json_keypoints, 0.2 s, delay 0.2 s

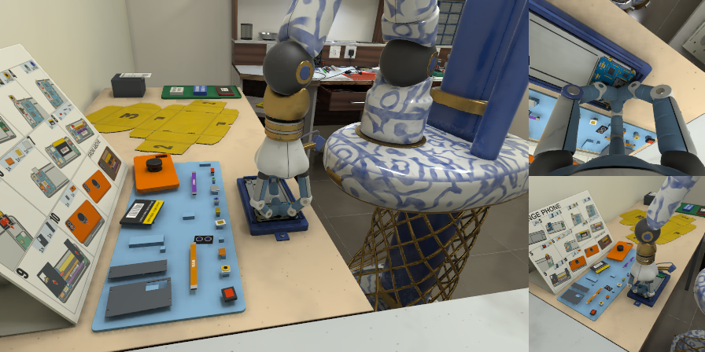R 400 124 25, 0 0 -100, 18 98 1, 0, tips 0 -5 132, 5 4 132, -6 4 132. Base. Camera 616 563 360, -35 -81 -47, -93 37 5
{"arm": {"points": [400.0, 123.0, 144.8, 398.4, 113.8, 24.8, 401.9, 133.5, 24.9], "thumb": [0.0, -5.3, 132.1], "index": [5.2, 3.7, 131.9], "middle": [-5.7, 3.5, 132.0]}, "base": [0.0, 0.0, 0.000]}

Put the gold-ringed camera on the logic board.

{"arm": {"points": [430.9, 146.7, 158.9, 430.0, 127.9, 38.8, 431.9, 166.8, 39.0], "thumb": [0.0, -17.1, 132.4], "index": [14.9, 8.6, 132.0], "middle": [-14.8, 8.5, 132.0]}, "base": [-0.2, -0.2, 0.000]}
